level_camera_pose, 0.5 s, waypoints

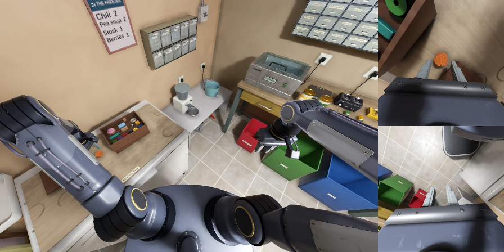R 301 474 235, 0 100 0, -100 0 4, 27. L -548 683 324, -1 100 0, -13 0 -99, 49. Base. Head 2 53. Camera 737, 0 80 60, 100 0 0
R575618309500600500400500504027 L363671331499600500487500401049 B500500500 E500500

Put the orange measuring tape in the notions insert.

L363676331500600500487500401049
